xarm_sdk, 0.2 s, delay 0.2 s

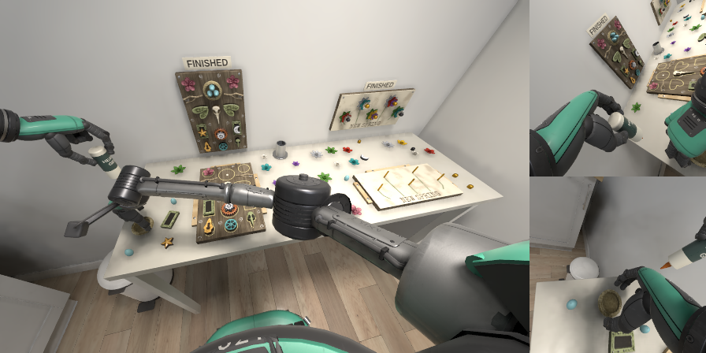R 440 280 38, -2 1 -100, 64 77 -1, 64, tips 15 7 125, 24 86 125, 6 86 125, -10 41 66, -22 39 59. L 544 319 205, 14 -12 -98, -75 64 -19, 28, tips 16 -25 124, 24 -68 125, 6 -68 125, -10 -43 56, -22 -42 51. Base. Head -12 42. Camera 111 -18 498, 68 -15 -72, -21 -98 1
right.set_servo_cartesian([440.3, 280.2, 37.6, -179.7, -1.1, 140.0])
right.set_gripper_position(567)
right.move_thumb(14.8, 7.4, 124.7)
right.move_index(24.0, 86.2, 125.4)
right.move_middle(6.1, 86.5, 125.3)
right.move_ring(-10.0, 40.6, 66.2)
right.move_little(-21.7, 39.1, 59.1)
left.set_servo_cartesian([544.3, 319.4, 205.2, -169.3, -0.1, -130.3])
left.set_gripper_position(247)
left.move_thumb(15.5, -25.3, 124.2)
left.move_index(24.2, -68.0, 125.1)
left.move_middle(6.4, -68.3, 125.1)
left.move_ring(-9.9, -43.0, 55.5)
left.move_little(-21.7, -41.7, 51.0)
base.move(0.0, 0.0, 0.0)
head.move(-12.0, 42.1)

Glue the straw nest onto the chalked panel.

right.set_servo_cartesian([440.9, 282.7, 33.2, -179.7, -1.0, 140.0])
right.set_gripper_position(565)
right.move_index(24.0, 86.4, 125.4)
right.move_middle(6.1, 86.6, 125.3)
right.move_ring(-10.0, 40.6, 66.3)
right.move_little(-21.5, 39.1, 59.1)
left.set_servo_cartesian([544.2, 319.5, 205.4, -169.3, -0.1, -130.3])
left.set_gripper_position(115)
left.move_thumb(15.4, -34.2, 122.2)
left.move_index(23.1, -64.8, 124.8)
left.move_middle(6.3, -64.0, 123.7)
left.move_ring(-10.0, -43.2, 55.1)
left.move_little(-21.1, -40.8, 51.8)
base.move(-0.1, 0.1, 0.0)
head.move(-12.0, 42.0)
